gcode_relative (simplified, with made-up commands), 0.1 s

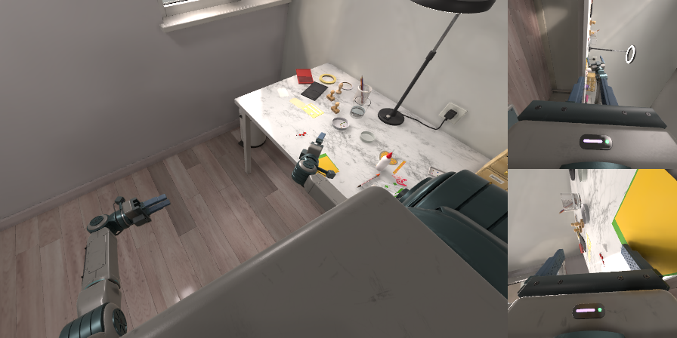R 503 -569 761, 50 -81 -32, -16 27 -95, 109. L 597 57 735, -1 -100 0, 0 0 100, 30. Camera 115 -35 1435, 51 -30 -81, -50 -86 0

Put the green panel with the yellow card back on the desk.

T1 G91 G1 X1.4 Y-14.3 Z-0.1 A0.0 B0.0 C0.0 S109.7
T2 G91 G1 X0.1 Y-0.5 Z0.0
